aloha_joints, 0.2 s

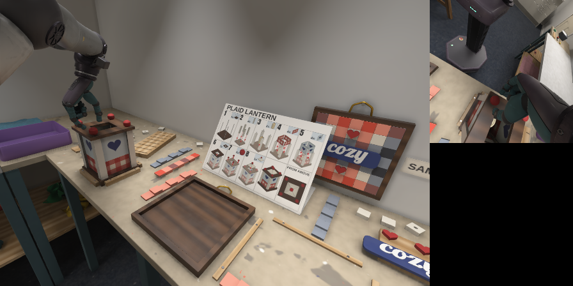R joints -21 52 47 56 -17 95 -124, 448 383 239, 27 2 -96, -96 -3 -27, 22, tips 15 21 124, 16 72 125, 6 44 74, -10 40 66, -21 39 59. Torso joints 676. Base. Camera 265 -339 466, 67 62 -41, 69 -72 4
[-0.366, 0.903, 0.817, 0.985, -0.302, 1.663, -2.157, 0.23, 0.015, 0.021, 0.124, 0.016, 0.072, 0.125, 0.006, 0.044, 0.074, -0.010, 0.040, 0.066, -0.021, 0.039, 0.059, 0.676, 0.000, 0.000, 0.000]

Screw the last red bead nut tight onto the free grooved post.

[-0.423, 0.940, 0.863, 0.945, -0.510, 1.837, -2.719, 0.22, 0.015, 0.021, 0.124, 0.015, 0.072, 0.125, 0.006, 0.044, 0.074, -0.010, 0.040, 0.066, -0.021, 0.039, 0.059, 0.676, 0.000, 0.000, 0.000]
